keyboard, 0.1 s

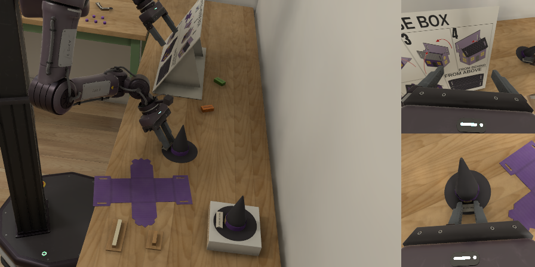R 19 944 1101, 53 82 -23, -40 0 -92, 25. L -19 760 1485, 67 71 -23, -33 0 -94, 110. Base. Camera 965, 8 63 77, 99 -13 0

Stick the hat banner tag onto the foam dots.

R> a1 r3
